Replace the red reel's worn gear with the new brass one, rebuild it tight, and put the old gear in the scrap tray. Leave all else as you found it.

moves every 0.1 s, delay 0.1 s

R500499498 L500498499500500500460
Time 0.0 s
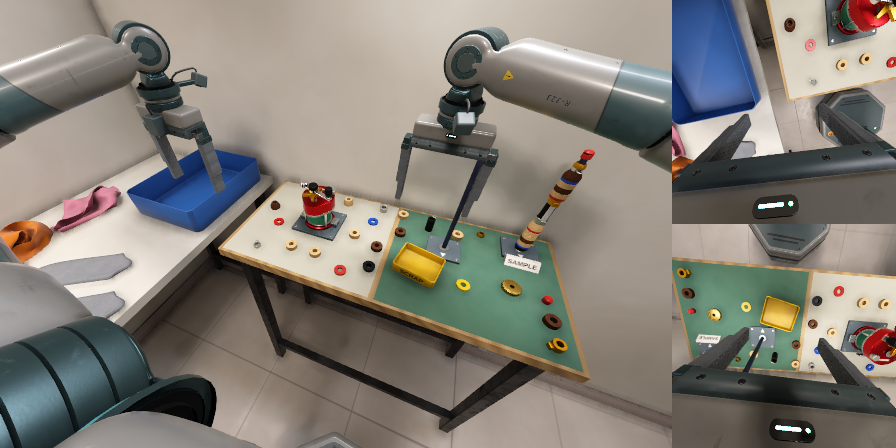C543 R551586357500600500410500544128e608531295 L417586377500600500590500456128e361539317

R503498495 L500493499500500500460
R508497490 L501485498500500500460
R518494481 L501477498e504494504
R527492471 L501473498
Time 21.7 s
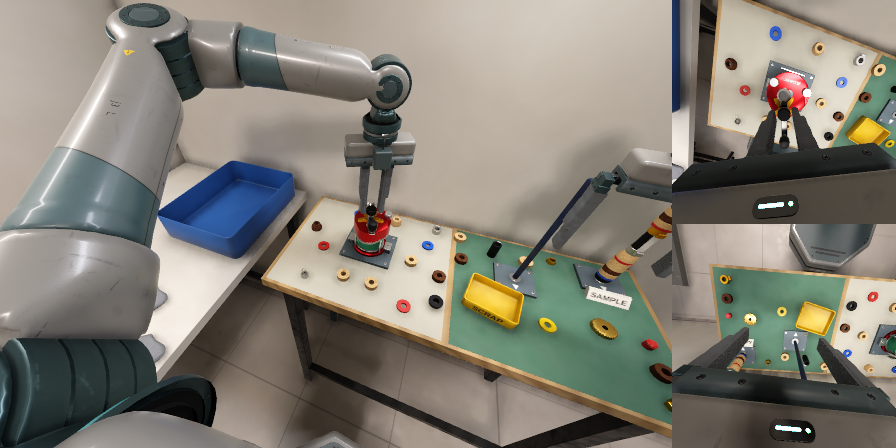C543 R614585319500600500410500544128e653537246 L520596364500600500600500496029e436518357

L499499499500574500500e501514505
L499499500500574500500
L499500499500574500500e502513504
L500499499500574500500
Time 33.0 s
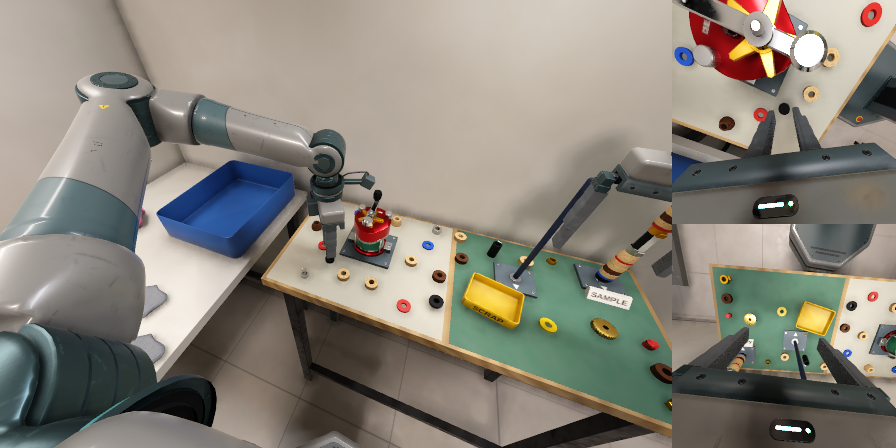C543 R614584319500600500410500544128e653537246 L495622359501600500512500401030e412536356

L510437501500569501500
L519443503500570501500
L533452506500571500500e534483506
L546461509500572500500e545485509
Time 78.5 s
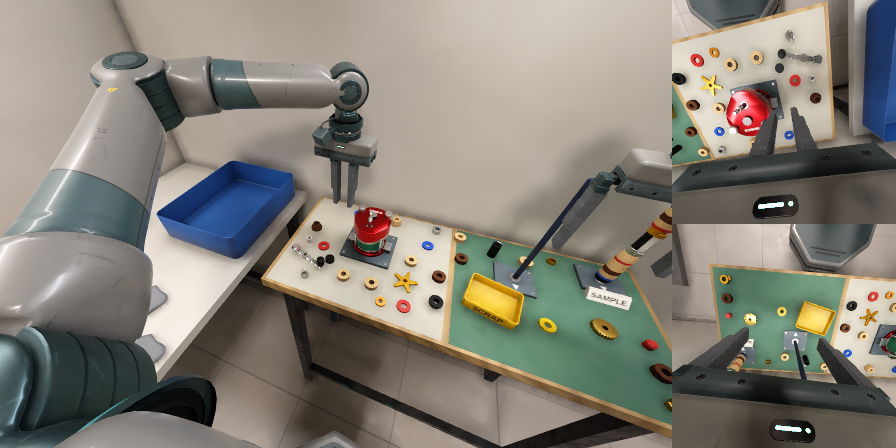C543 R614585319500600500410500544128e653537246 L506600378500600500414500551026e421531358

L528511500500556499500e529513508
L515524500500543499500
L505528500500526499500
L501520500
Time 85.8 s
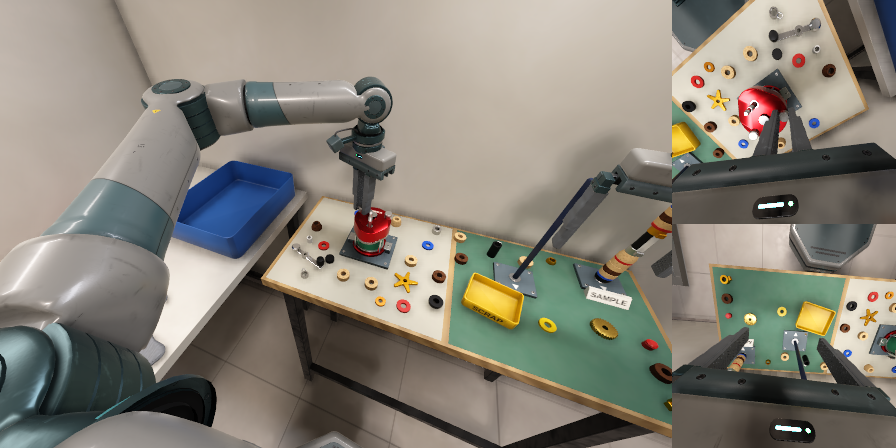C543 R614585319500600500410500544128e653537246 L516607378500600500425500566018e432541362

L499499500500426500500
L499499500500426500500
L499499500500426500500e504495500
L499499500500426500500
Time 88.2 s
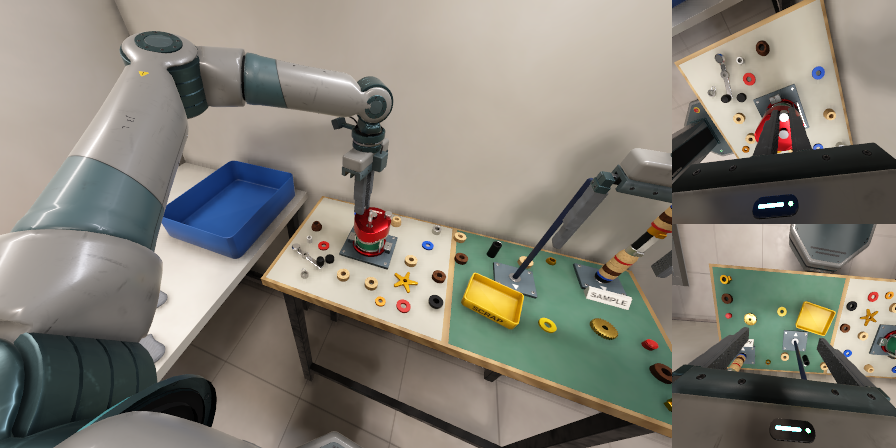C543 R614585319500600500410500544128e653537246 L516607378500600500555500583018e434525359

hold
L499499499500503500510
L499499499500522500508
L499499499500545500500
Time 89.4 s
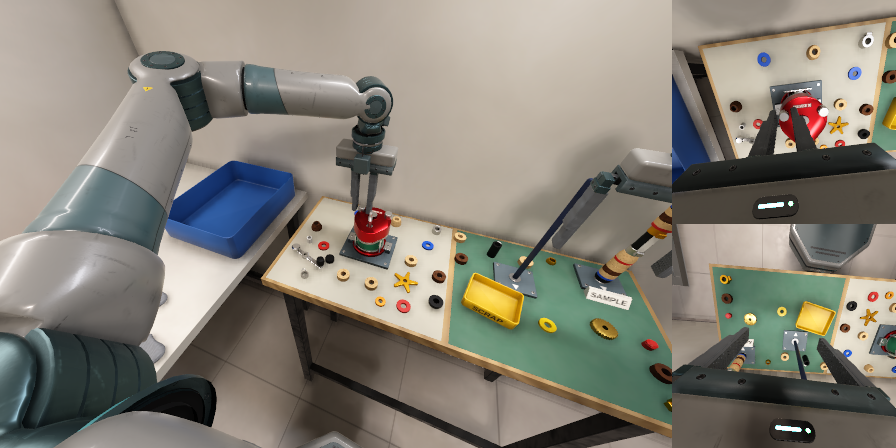C543 R614585319500600500410500544128e653537246 L516607378500600500589500455026e433532360

L499499499500574500500e502508502
L500500499500574500500
L500499499501574500500
L500499499501574500500e503508502
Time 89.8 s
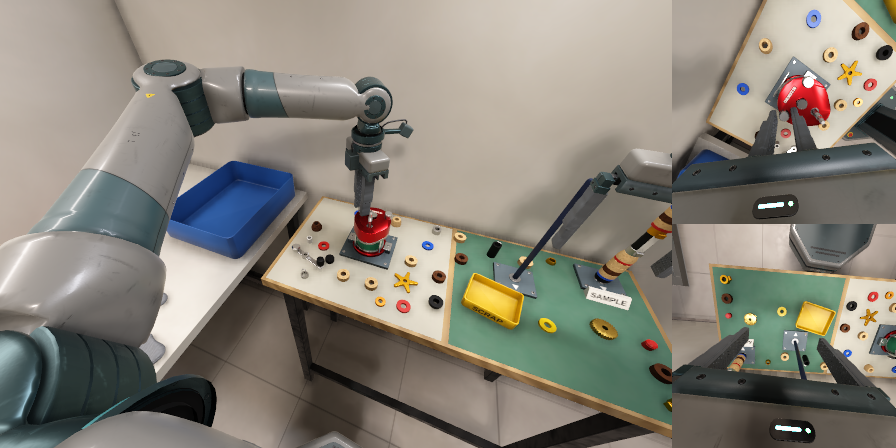C543 R614585319500600500410500544128e653537246 L516607378500600500525500403026e433534361

L499499499501574500500
L499499499500574500500e501506501
L499499499500574500500
L499499500500573500500
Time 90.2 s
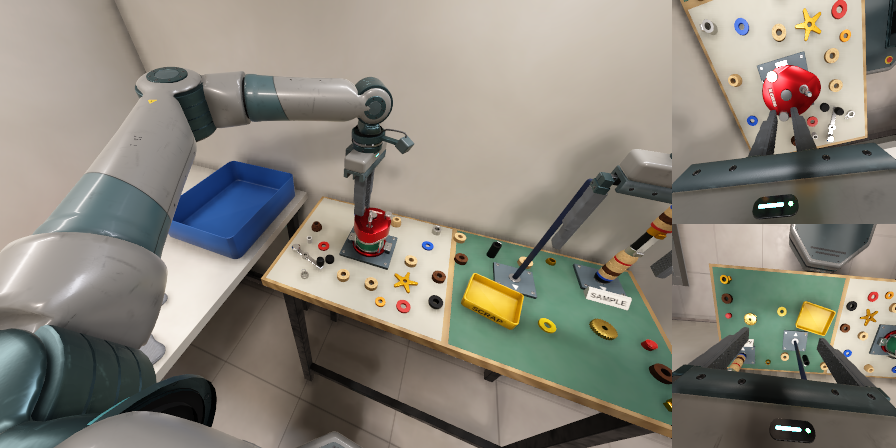C543 R614585319500600500410500544128e653537246 L516608378500600500443500418026e432537361

L500499500500573500500e501506501
L500499499500574500500
L500499499500574500500
L500499499500574500500e502506501
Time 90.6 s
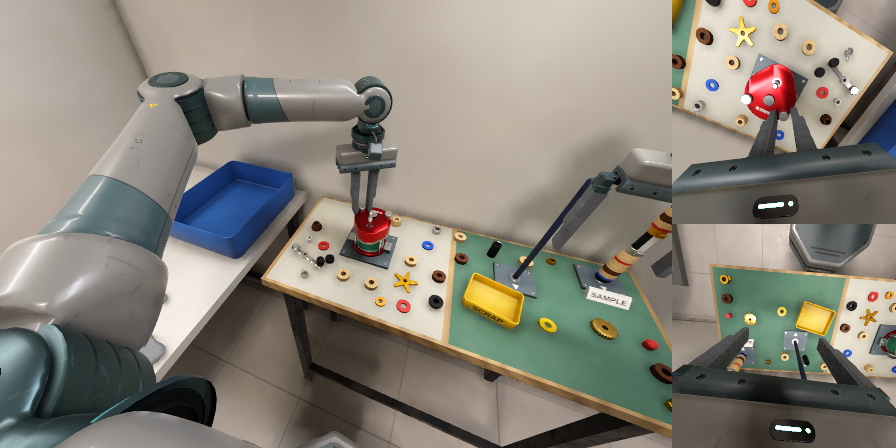C543 R614585319500600500410500544128e653537246 L516607378500600500401500489026e432538362

L499499499500574500500
L499499499501574500500
L499499499500573500500e501506501
L499500499500557500500
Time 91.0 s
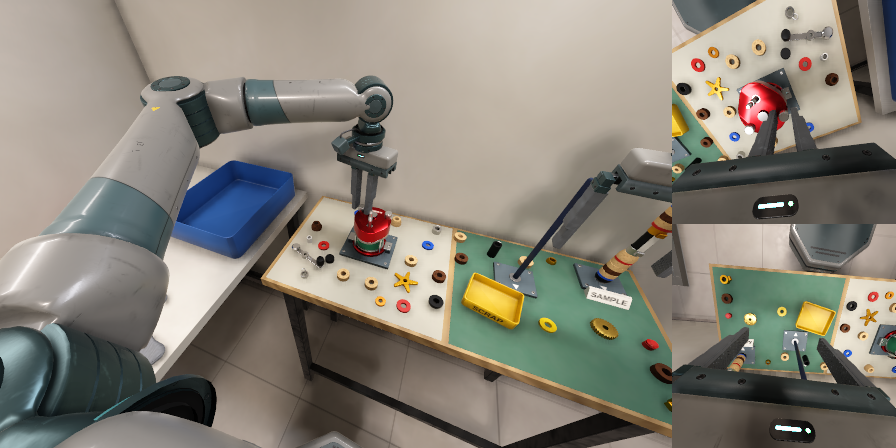C543 R614585319500600500410500544128e653537246 L516607378500600500427500568026e433540362

L499500499500533500474
L500500499500496500500
L500499500500463500500
L500499500500440500500e503497500
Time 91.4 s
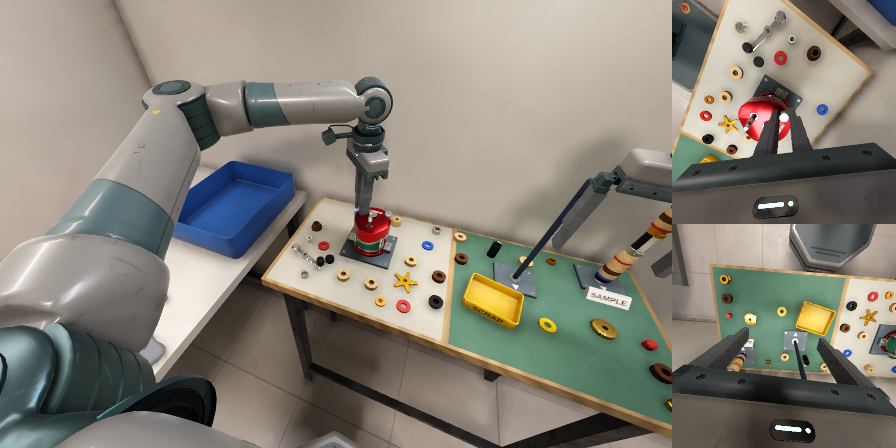C543 R614585319500600500410500544128e653537246 L516607378500600500465500594018e432541362

L500499500500430500500
L499499500500426500500e500493499
L499499500501426500500
L499499500501425500500
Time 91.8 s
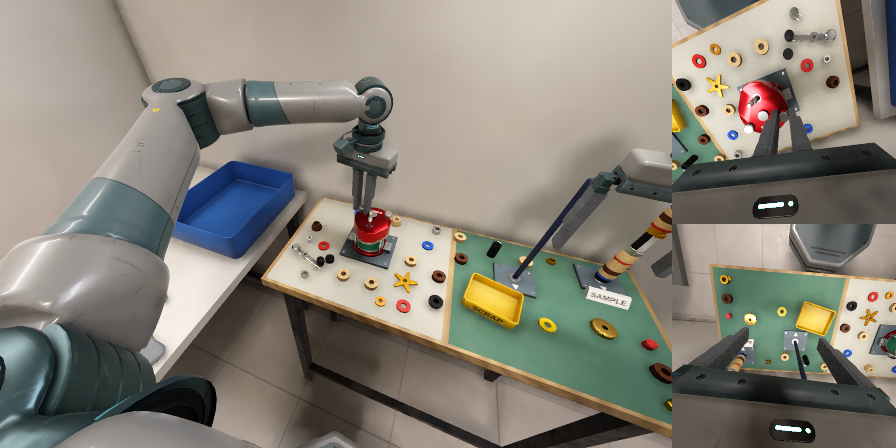C543 R614585319500600500410500544128e653537246 L516607378500600500412500547018e433540362

L499499500501426500500e501493499
L499499500500426500500
L499499500500426500500
L499499500500426500500e502493499
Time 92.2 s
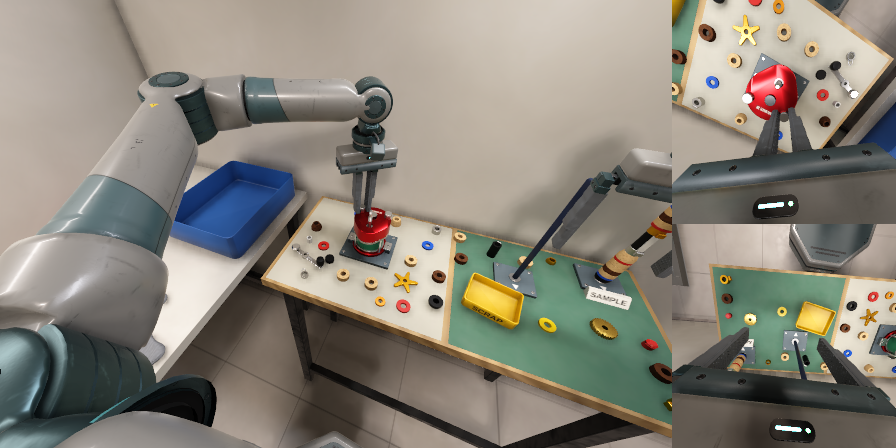C543 R614585319500600500410500544128e653537246 L516607378500600500407500464018e432538362

L499499500500426500500
L499499500500426500500
L498499500500426500500e503492499
L498499499500426500500
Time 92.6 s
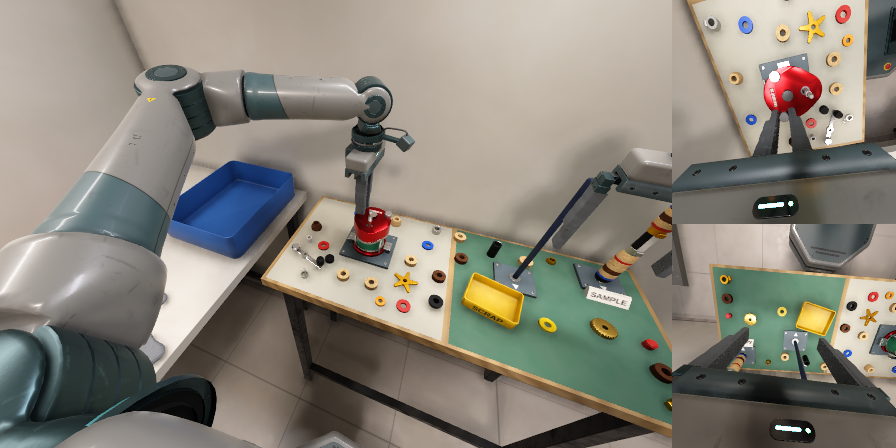C543 R614585319500600500410500544128e653537246 L516607378500600500466500406018e432536361

L498499499500426500500
L498499499500426500500
L498499499500426500500e504492499
L498499499500426500500
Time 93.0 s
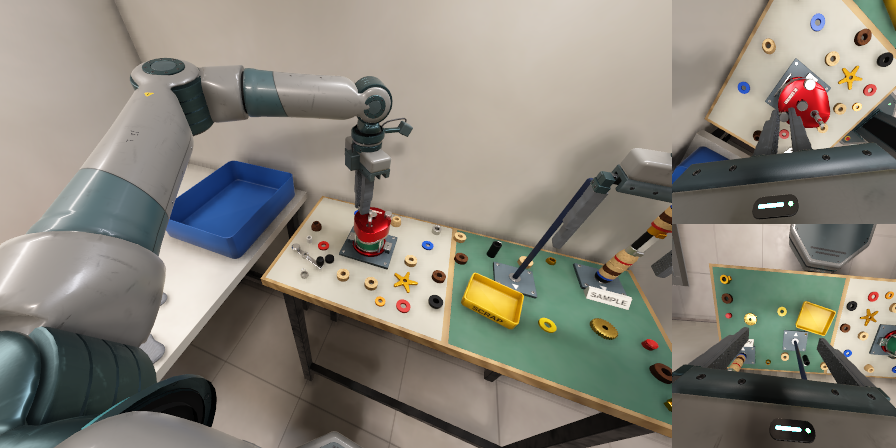C543 R614585319500600500410500544128e653537246 L516607378501600500549500413018e432533361

L498499499499426500500
L499499499499426500500e505492499
L499499499499426500500
L499499499500426500500
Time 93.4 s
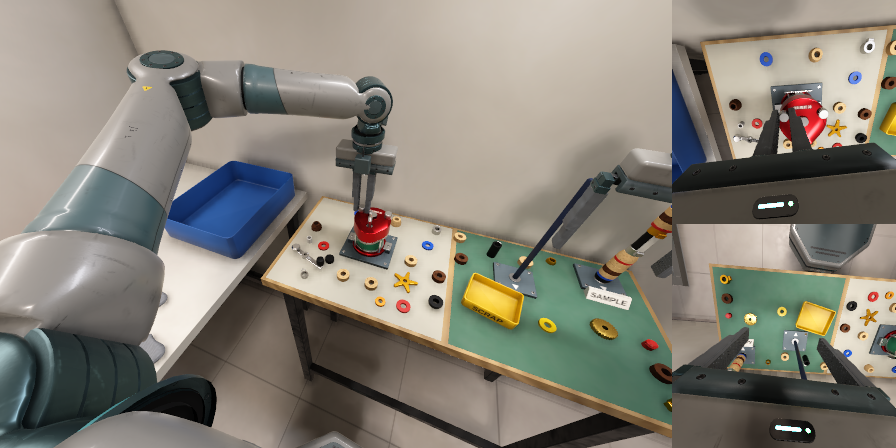C543 R614585319500600500410500544128e653537246 L516607378500600500598500480018e433531360

L499499499500426500500e504491498
L499499499500426500500
L499499499500426500500e503488497
L499499499500426500500
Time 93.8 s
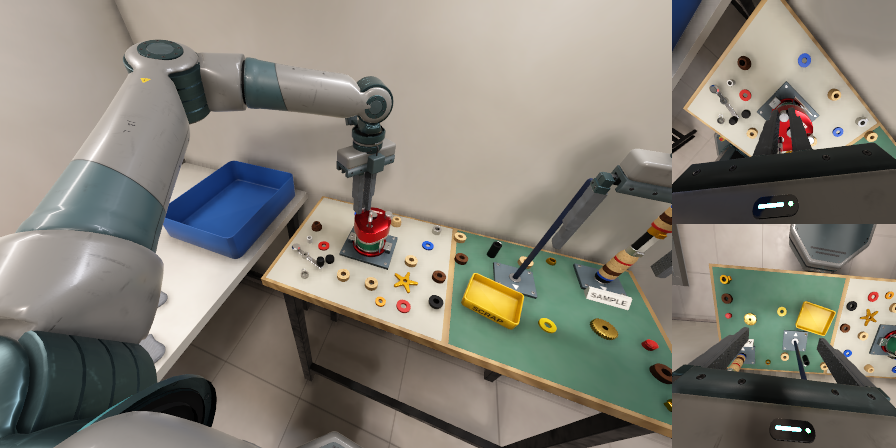C543 R614585319500600500410500544128e653537246 L516607378500600500579500561018e434527359

L499499499500437500500
L499499499500459500500
L500499499500492500510
L500499499500528500508e501504501
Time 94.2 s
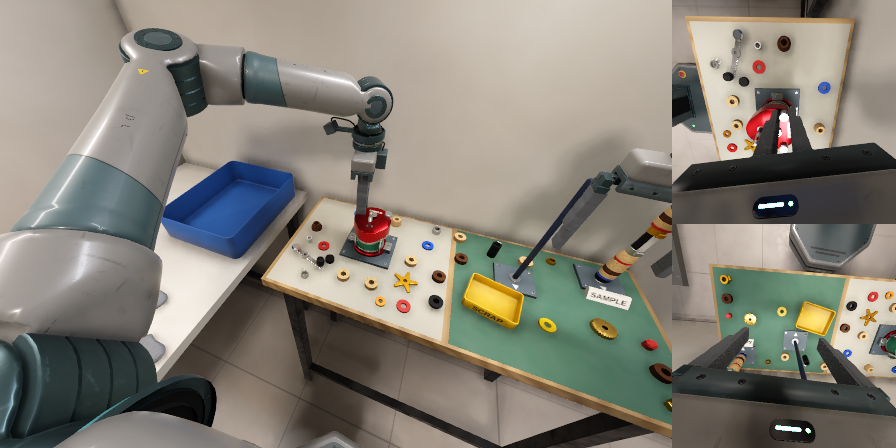C543 R614585319500600500410500544128e653537246 L516607378500600500517500598018e434524359

L500499499500554500500
L499499499500569500500
L499499499500573500500e499511503
L499499499500574500500
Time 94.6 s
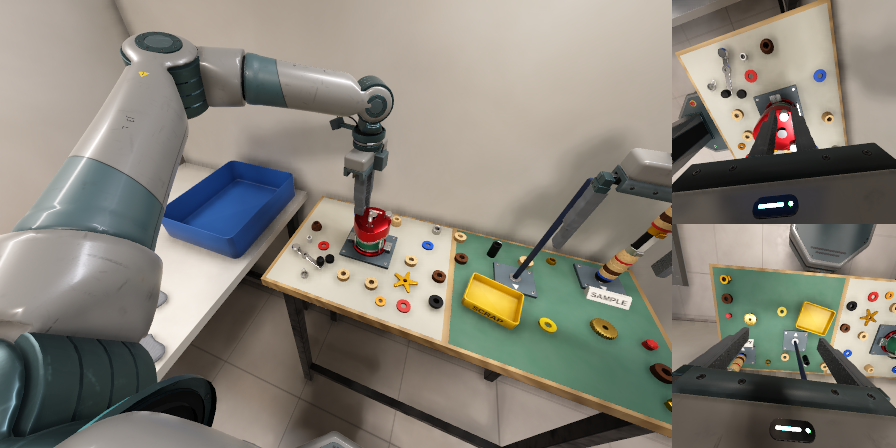C543 R614585319500600500410500544128e653537246 L516607378500600500559500581026e434526359

L499499499500574500500
L500499499500574500500e501511503
L499500499500574500500
L499499500500573500500
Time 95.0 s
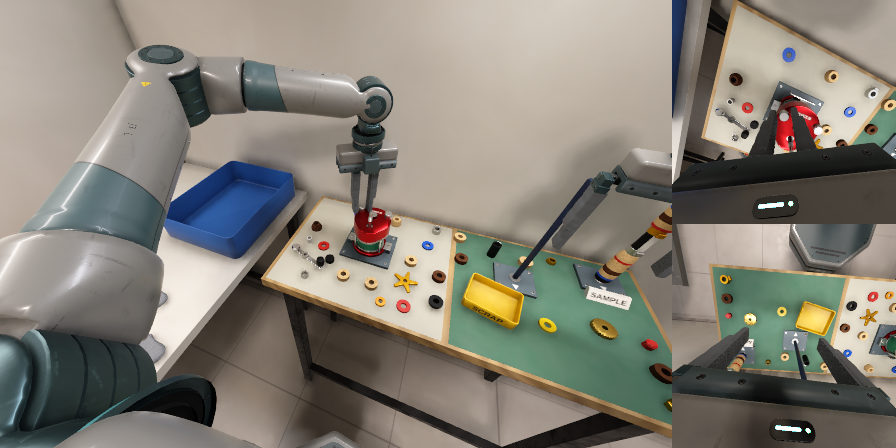C543 R614585319500600500410500544128e653537246 L516607378500600500600500509026e433530360

L499499499500573500500e501509502
L499499499500574500500
L500499499500573500500
L500499499500555500500e503507502
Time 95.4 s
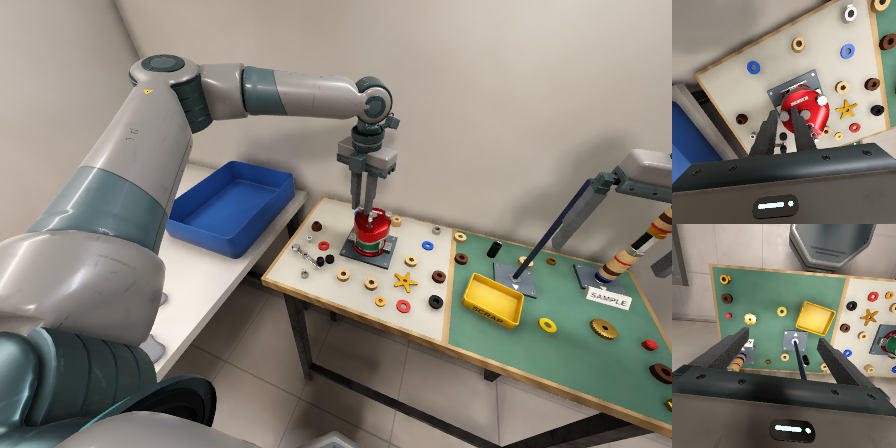C543 R614585319500600500410500544128e653537246 L516607378500600500572500431026e433532360

L500500499500530500474
L499499500501492500500
L499499499501460500500e503494499
L499499499501438500500
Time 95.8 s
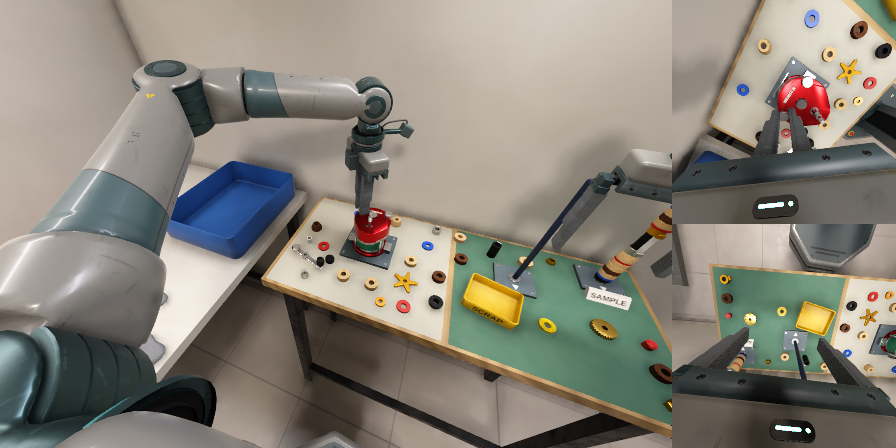C543 R614585319500600500410500544128e653537246 L516607378500600500535500406018e433534361

L499499499500429500500
L499499499500427500500e504493499
L499499499500426500500
L499499500500426500500e504489498
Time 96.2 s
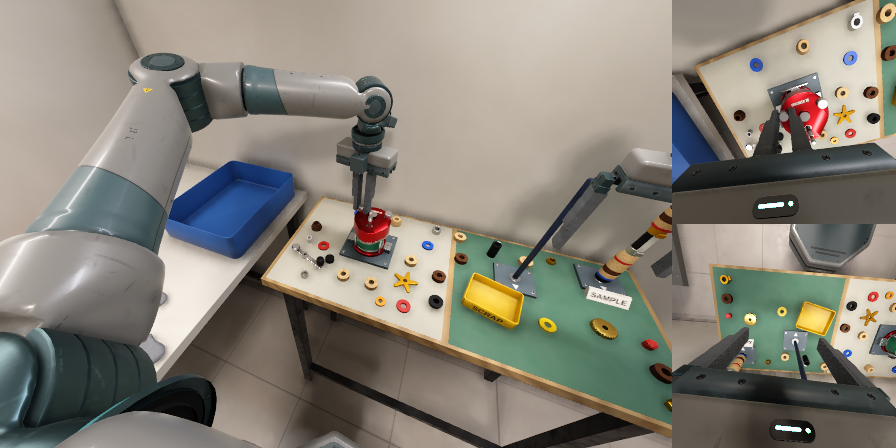C543 R614585319500600500410500544128e653537246 L516607378500600500590500456018e433531360

L499498500500426500500
L499498500500426500500
L499497500500426500500e504491498
L499497499500426500500
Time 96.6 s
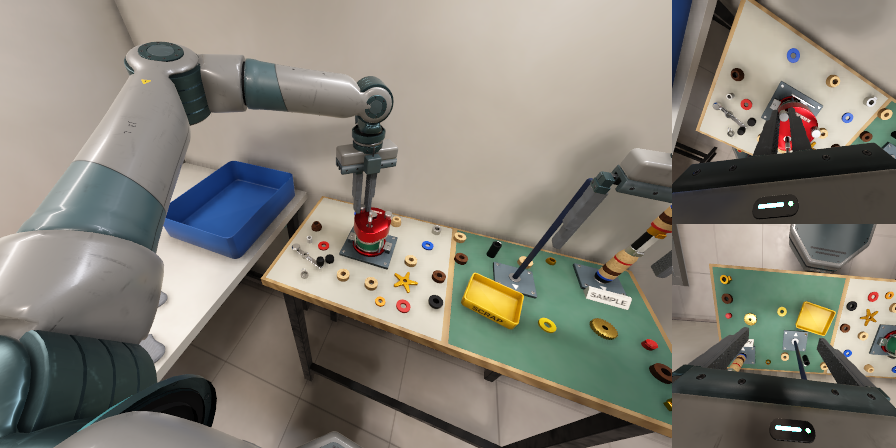C543 R614585319500600500410500544128e653537246 L516607378500600500592500539018e434528360

L499496499500426500500
L499496499500433500500e505490498
L499496499501455500500e504491498
L499498499501477500500
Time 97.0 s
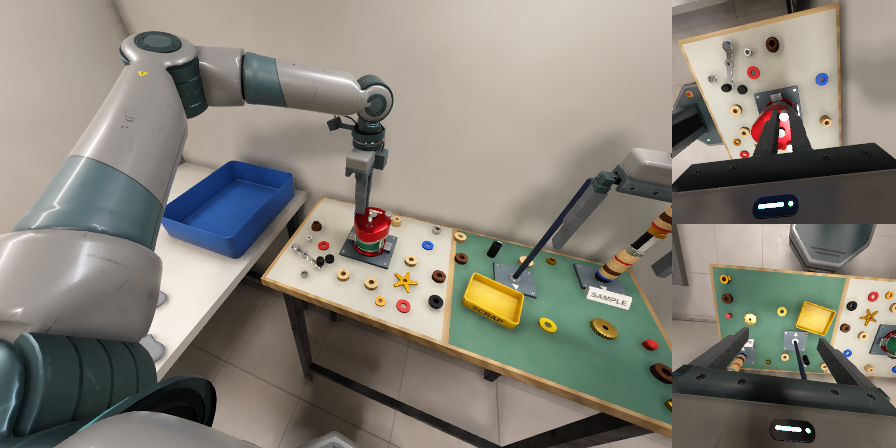C543 R614585319500600500410500544128e653537246 L516606378500600500532500595018e434525359

hold
hold
hold
L499492500500508500500
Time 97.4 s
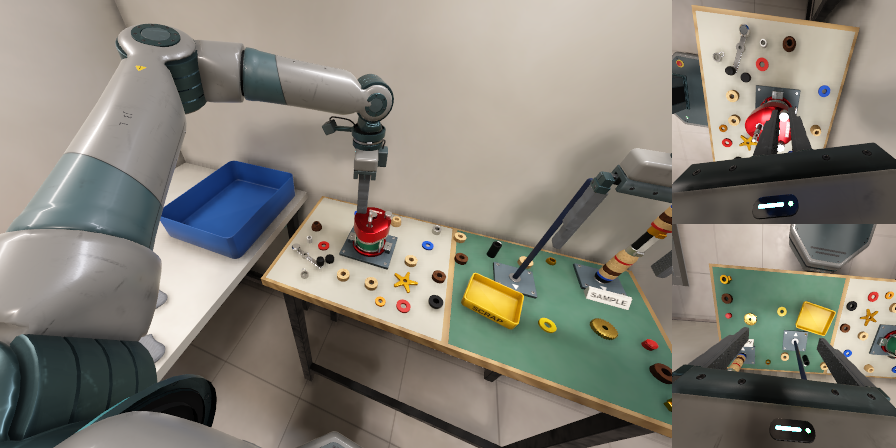C543 R614585319500600500410500544128e653537246 L516606378500600500513500599018e434523358

L497486500500519500500
L493485502500537500500
L488490504500552500500e491507501
L482500508500562500500e487513502
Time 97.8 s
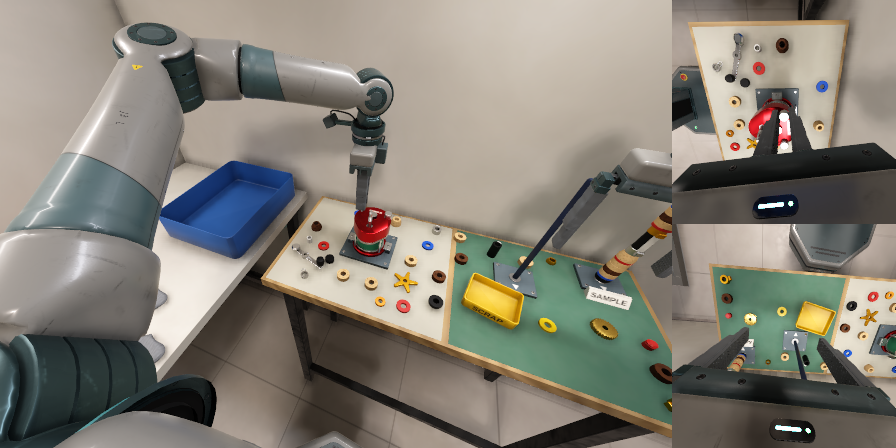C543 R614585319500600500410500544128e653537246 L515603378500600500530500595018e433523358

L478507511500567500500e483517502
L475512512500568500500e481520502
L474513512500569501500e482519501
L475514511500569501500e484519501
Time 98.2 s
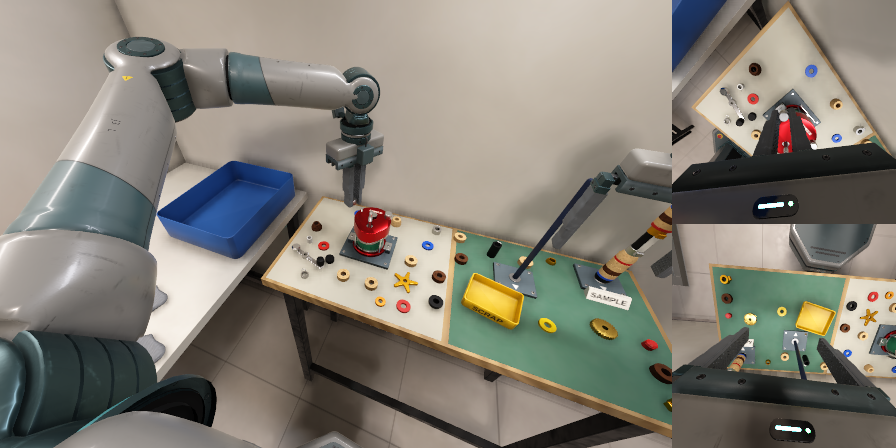C543 R614585319500600500410500544128e653537246 L509605382500600500587500550018e427527358

L477515511500569501500e484517500
L480517509500569500500e487519501
L483518508501569500500e489519501
L486521506501569500500e491518501
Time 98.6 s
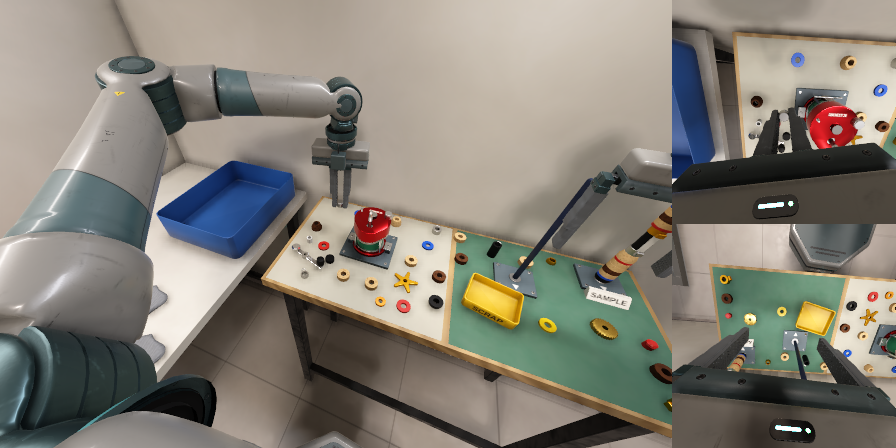C543 R614585319500600500410500544128e653537246 L501610386500600500596500473018e421533358

L488522505501569500500e494516501
L491524503500569500500
L493526503500569500500
L496528501500569500500e502518503
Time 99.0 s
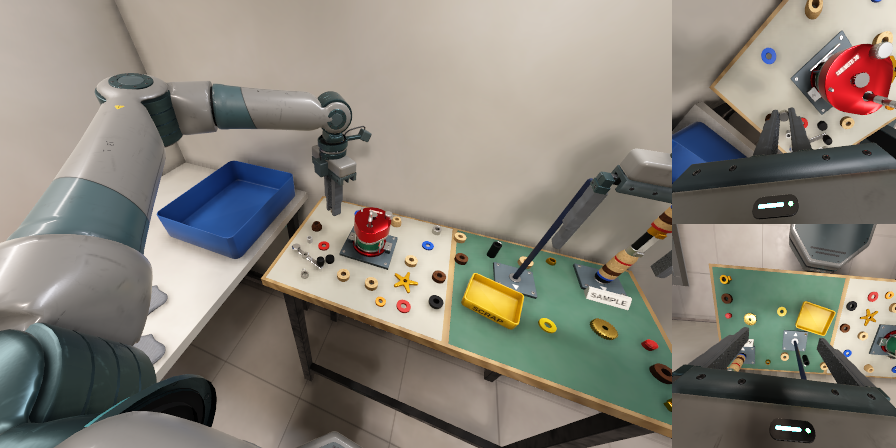C543 R614585319500600500410500544128e653537246 L497617388500600500547500412018e418539358

L498529500501567500500
L499530499501554500500
L500530499501538500500
L500525499500520500500
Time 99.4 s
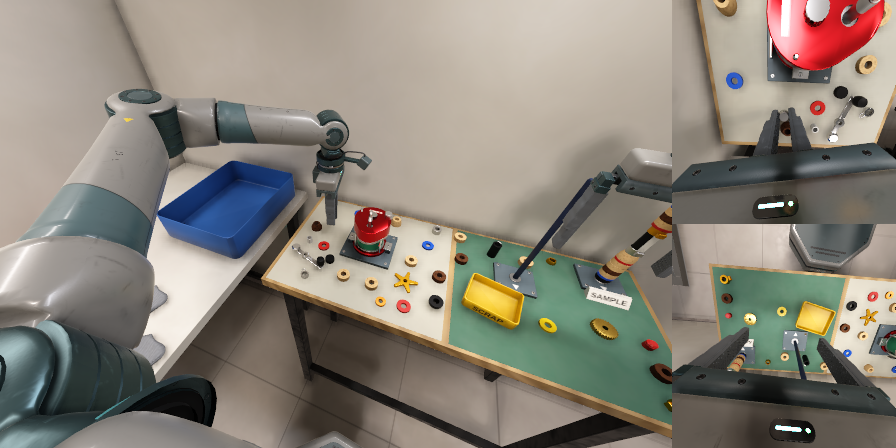C543 R614585319500600500410500544128e653537246 L496627388500600500474500404018e417545359

L500518499500509500500
L500509499
hold
L500500499
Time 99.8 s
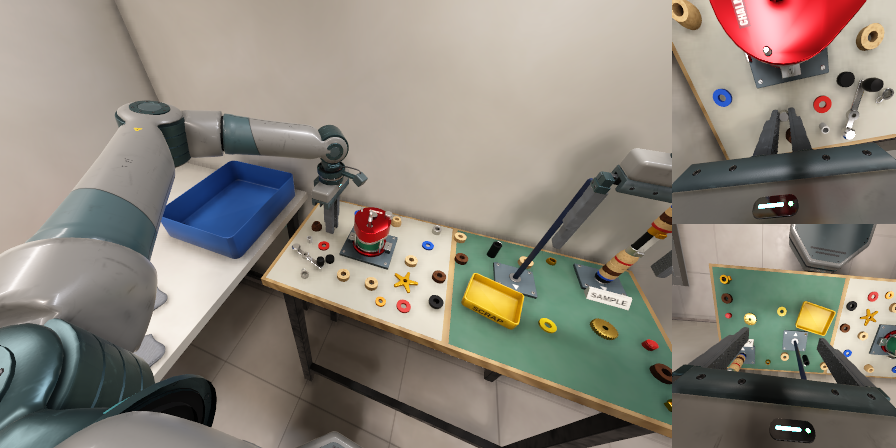C543 R614585319500600500410500544128e653537246 L496635388500600500457500410018e418549359

hold
hold
L500500499500500500510
hold
hold
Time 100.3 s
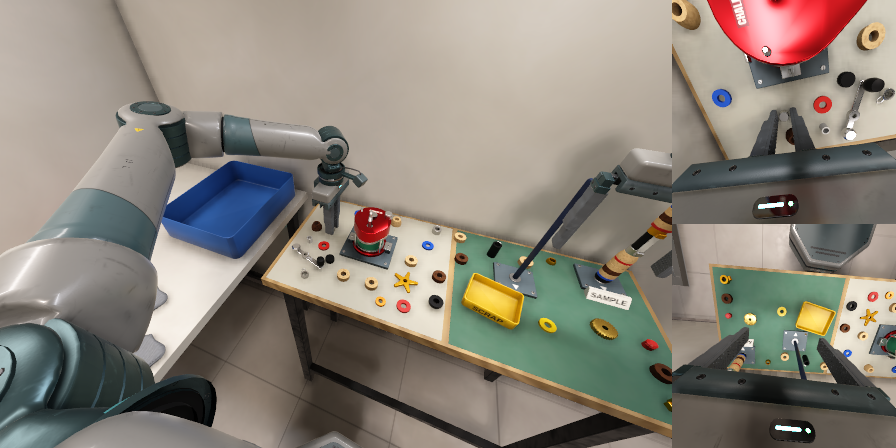C543 R614585319500600500410500544128e653537246 L496635388500600500457500410028e418549360

hold
L499494499
L499485499500501500500
L500470500500512500500
L500455499500530500500e499480498
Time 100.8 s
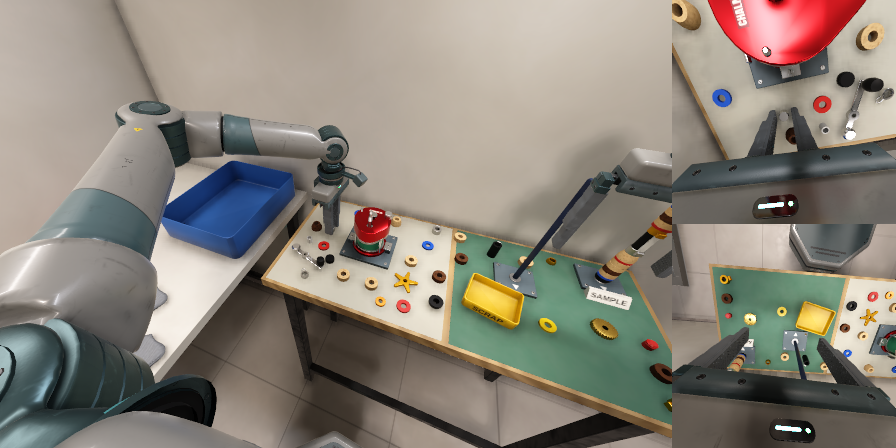C543 R614585319500600500410500544128e653537246 L496634388500600500456500410028e418549359

L503445498500549500500e502474498
L508441495500560500500
L517444491500566500500
L527451487500567500500
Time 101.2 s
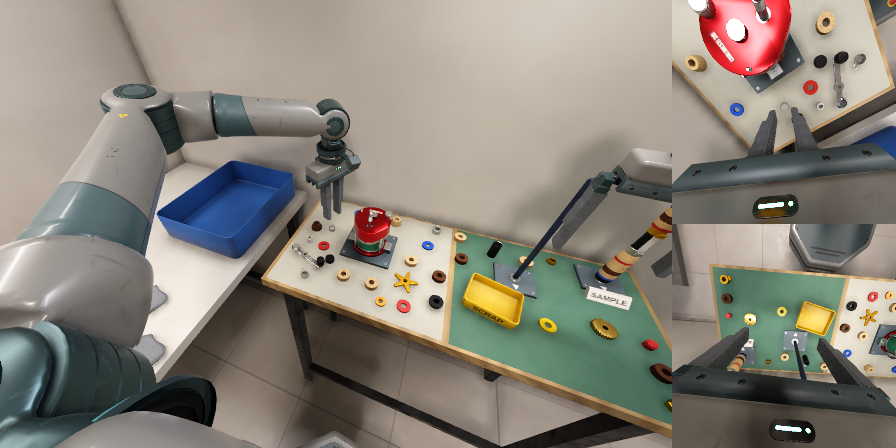C543 R614585319500600500410500544128e653537246 L497618388500600500422500438028e417541359

L536460482500568500500e532483505
L545469478500567500500
L552475475500566500500
L555480473500564500500
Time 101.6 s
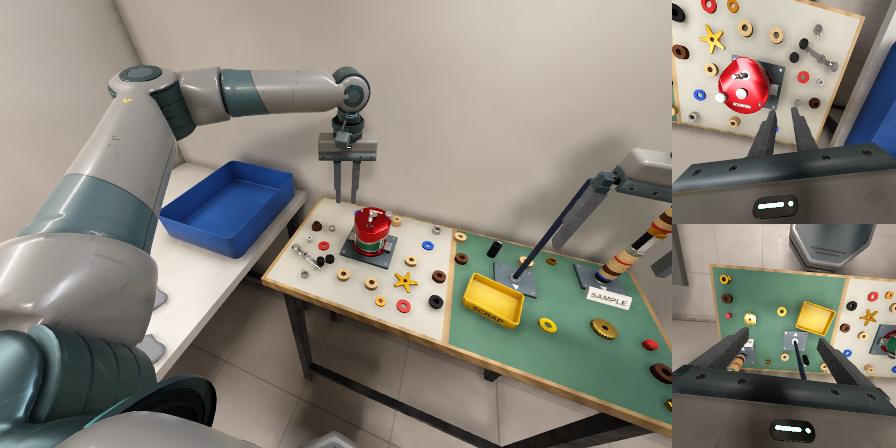C543 R614585319500600500410500544128e653537246 L508603383500600500401500511028e426535360

L554485474500562500500e551496505
L548492476500560500500e547498503
L537504481500554500500e538506503
L524519487500546499500e523514503
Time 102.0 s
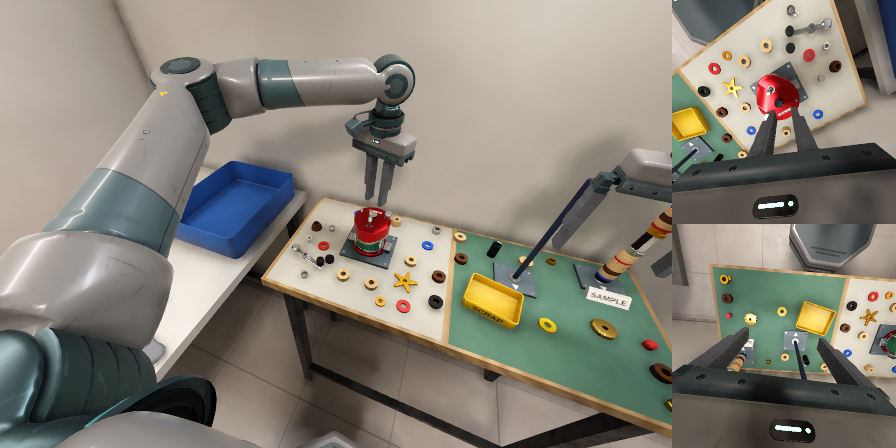C543 R614585319500600500410500544128e653537246 L526598375500600500434500575028e442533362

L512528493500533499500
L504527497500519499500
L500519499
hold
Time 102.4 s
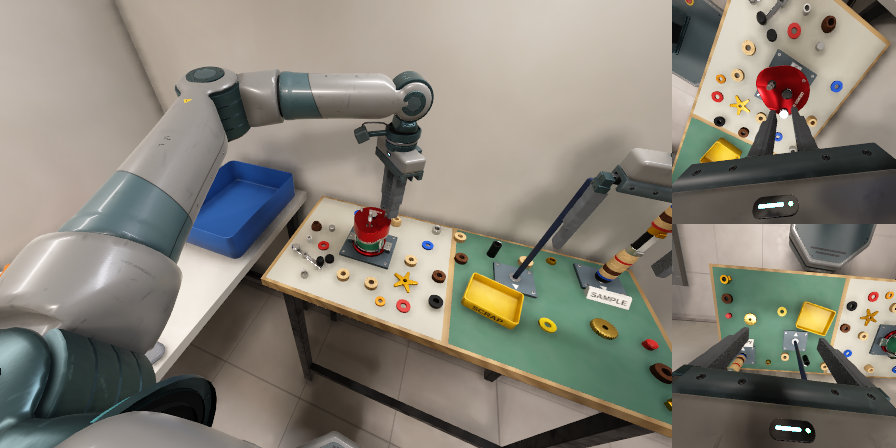C543 R614585319500600500410500544128e653537246 L532605372500600500472500596028e448537362

hold
hold
hold
L499499500500476500472
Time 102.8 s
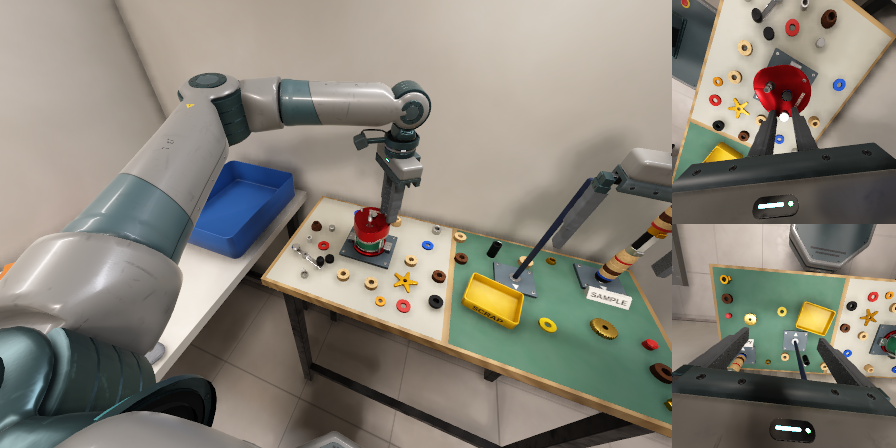C543 R614585319500600500410500544128e653537246 L532607372500600500474500596028e447539363

L499499500500453500500
L500499500500434500500e502494499
L500499500500428500500
L499499500500427500500
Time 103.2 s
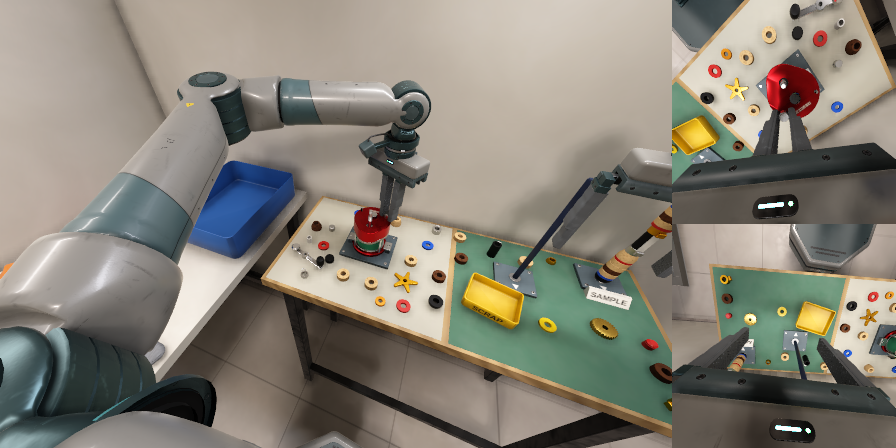C543 R614585319500600500410500544128e653537246 L532608372500600500430500571018e447539363

L499499500500426500500e503494499
L499499500500427500500
L499499500500427500500e504493499
L499499500500427500500
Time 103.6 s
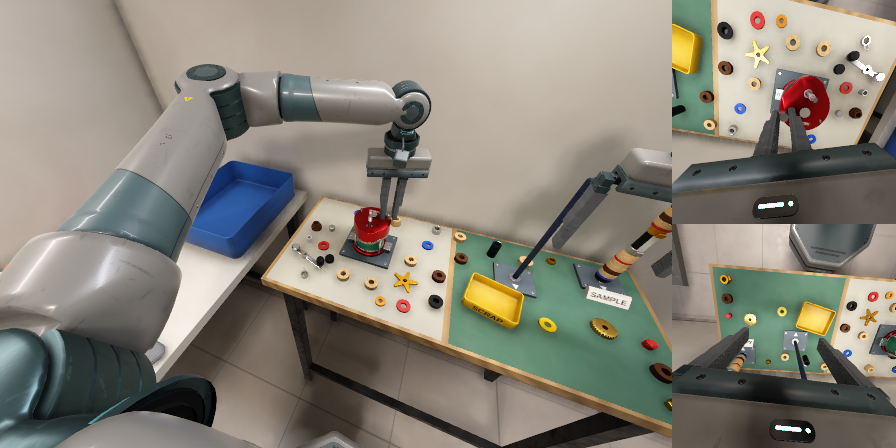C543 R614585319500600500410500544128e653537246 L532607372500600500400500494018e448536362

L499499500500426500500e502490498
L499499500500426500500
L499499500500426500500
L499499500500427500500e503491498
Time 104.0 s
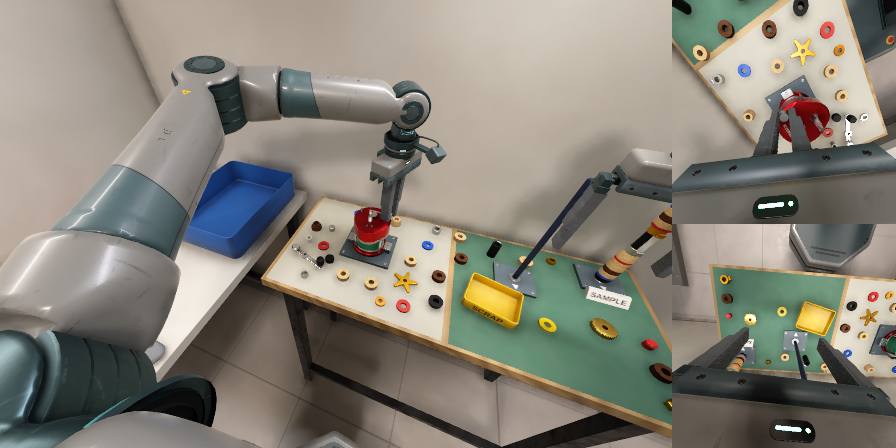C543 R614585319500600500410500544128e653537246 L532608372500600500439500421018e448533362

L499499500500427500500
L499499500500427500500
L499499500500427500500e505491498
L499499499500427500500
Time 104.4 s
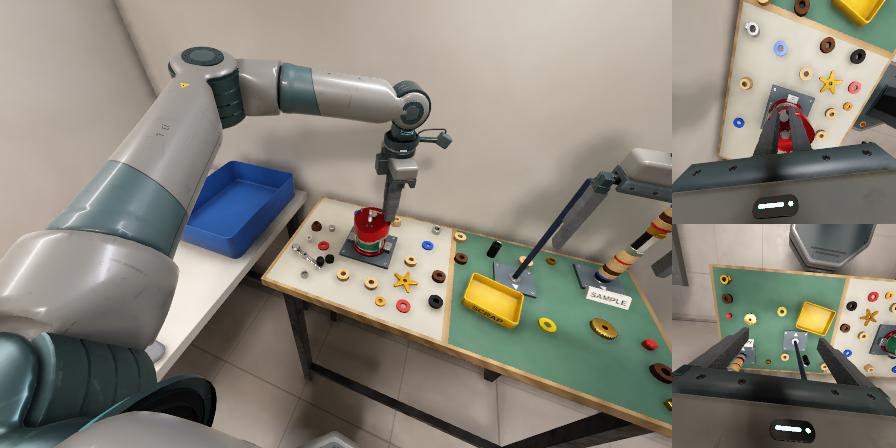C543 R614585319500600500410500544128e653537246 L532608372500600500518500402018e448530361

L499499499500427500500e505489497
L499499499500426500500
L499499499500426500500e505489497
L499499499500427500500
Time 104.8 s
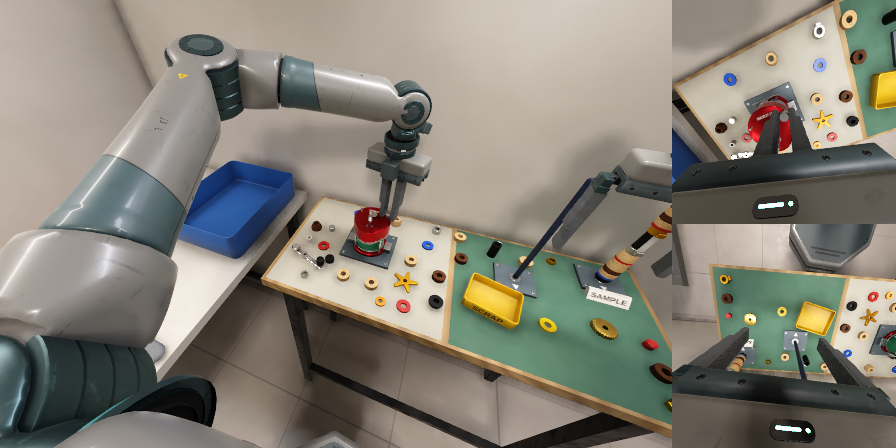C543 R614585319500600500410500544128e653537246 L532607372500600500586500449018e449526360

L499499499500427500500e506487496
L499499499500427500500
L499499499500426500500e506486495
L499499499500427500500
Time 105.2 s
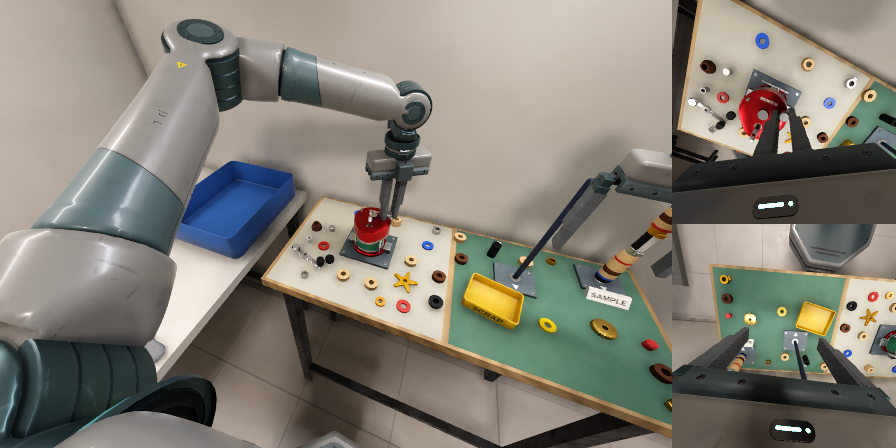C543 R614585319500600500410500544128e653537246 L532607372500600500595500531018e450522359

L499499499500426499500e507486495
L499499499500426499500
L499499499500443499500
L499499499500469500510
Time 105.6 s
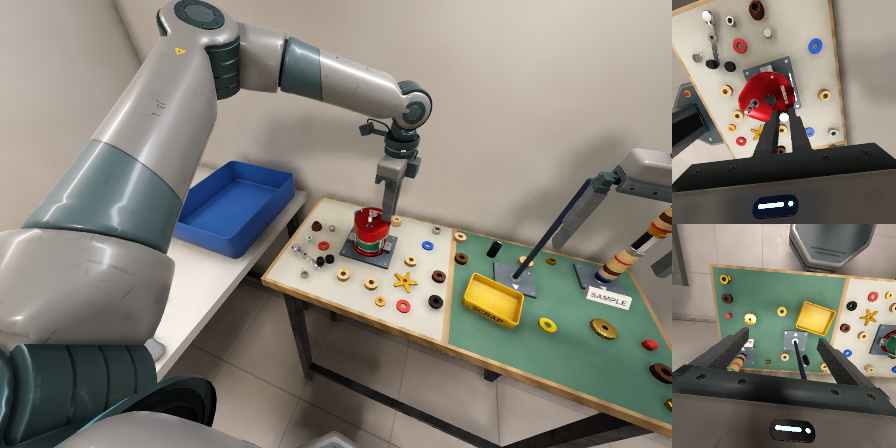C543 R614585319500600500410500544128e653537246 L532607372500600500540500592018e451517357

L499499499500507500508e502503501
L500499499500540500500
L500499500500562500500e498514505
L499500500500571500500
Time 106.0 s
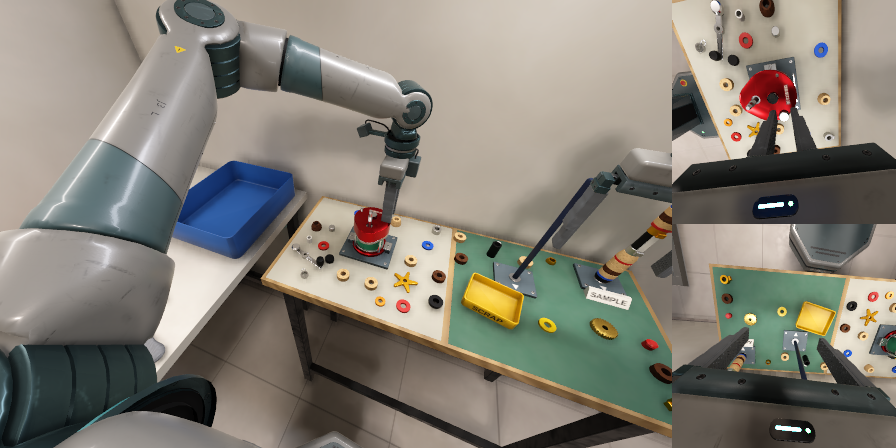C543 R614585319500600500410500544128e653537246 L532607372500600500548500588026e452516357

L499499500500573500500
L499500499500574500500e497517506
L499499499500574500500
L499499499500574500500e499513504
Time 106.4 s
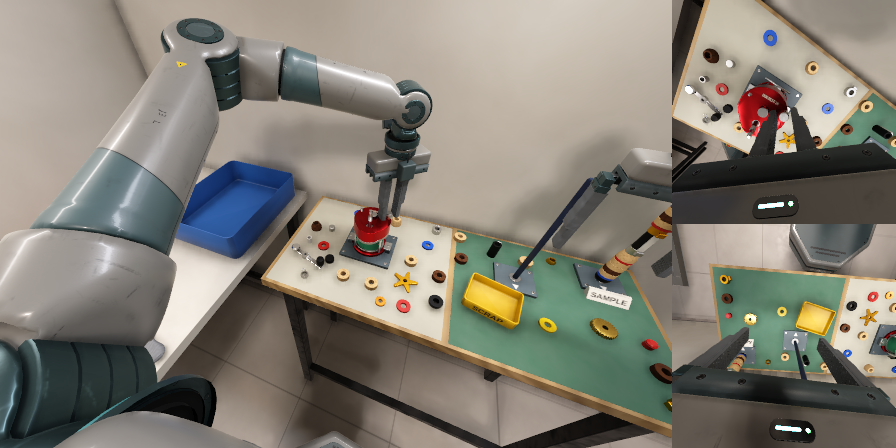C543 R614585319500600500410500544128e653537246 L532608372500600500597500523026e450522359

L499499499500574500500
L499500500500574500500e501514504
L499499500500574500500
L499499500500573500500e500512503
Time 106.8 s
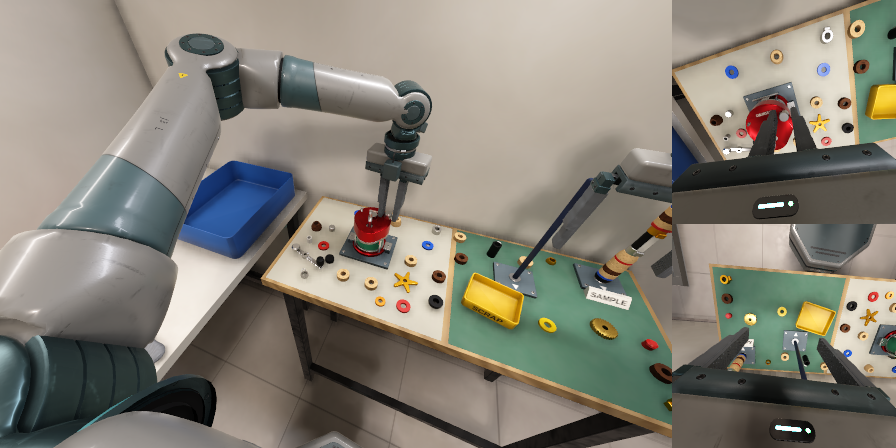C543 R614585319500600500410500544128e653537246 L532608372500600500581500441026e449526360

L499499499500573500500
L499499499500574500500e500510502
L499500499500574500500
L499499499501574500500
